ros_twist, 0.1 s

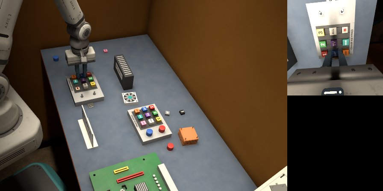R 440 74 51, 0 0 -100, -94 34 0, 17. Camera -57 -707 880, 54 45 -71, 73 -68 12

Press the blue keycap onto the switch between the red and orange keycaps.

twist: {linear: {x: 0.000, y: 0.000, z: 0.000}, angular: {x: 0.00, y: 0.00, z: 0.00}}
gripper: {position: 0.000}
